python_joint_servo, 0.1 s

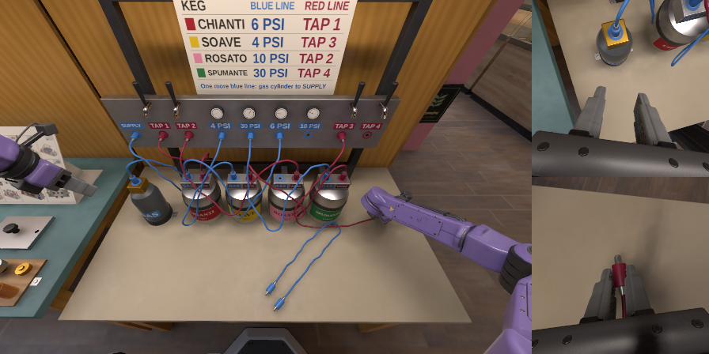R joints 67 57 83 84 16 84 90, 562 -462 42, 26 -54 -80, -92 -39 -4, 17. L joints 75 97 118 106 70 99 -45, 457 478 329, 31 -15 -94, -42 -91 1, 38. Torso joints 764. Base. Head 1 48. Camera 130 1 738, 67 1 -74, 1 -100 0
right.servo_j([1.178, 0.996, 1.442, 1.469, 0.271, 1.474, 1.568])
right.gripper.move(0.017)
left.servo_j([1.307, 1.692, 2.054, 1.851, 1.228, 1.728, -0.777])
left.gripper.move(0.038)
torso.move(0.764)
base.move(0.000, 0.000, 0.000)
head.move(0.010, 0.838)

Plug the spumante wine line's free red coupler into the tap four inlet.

right.servo_j([1.183, 1.244, 1.498, 1.751, 0.356, 1.274, 1.553])
right.gripper.move(0.000)
left.servo_j([1.307, 1.693, 2.054, 1.853, 1.229, 1.727, -0.777])
